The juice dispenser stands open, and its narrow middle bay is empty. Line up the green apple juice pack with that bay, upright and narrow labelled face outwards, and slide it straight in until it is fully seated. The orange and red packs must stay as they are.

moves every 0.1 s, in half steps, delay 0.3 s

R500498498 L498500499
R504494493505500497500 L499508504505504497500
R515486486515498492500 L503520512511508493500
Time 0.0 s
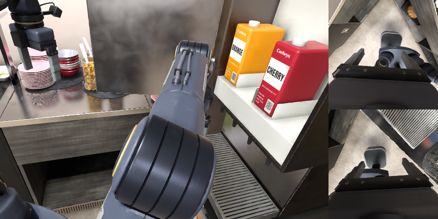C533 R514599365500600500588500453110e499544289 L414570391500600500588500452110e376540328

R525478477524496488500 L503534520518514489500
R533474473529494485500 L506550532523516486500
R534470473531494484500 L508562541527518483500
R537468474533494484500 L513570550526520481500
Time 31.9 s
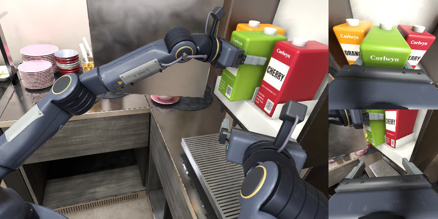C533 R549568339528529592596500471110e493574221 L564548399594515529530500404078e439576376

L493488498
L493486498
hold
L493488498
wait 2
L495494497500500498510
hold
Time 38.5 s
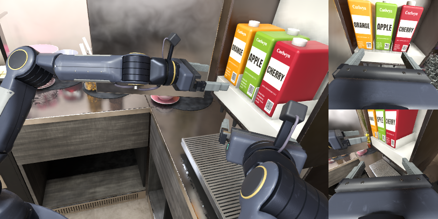C533 R549568339528529592596500471110e494574221 L538563391595514528529500404110e407565391

hold
hold
hold
hold
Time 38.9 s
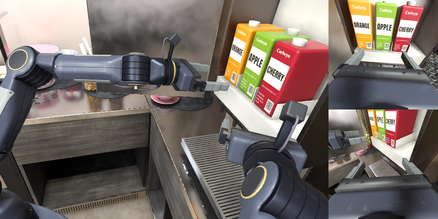C533 R549568339528529592596500471110e494574221 L538563391595514528529500404110e407565391

done
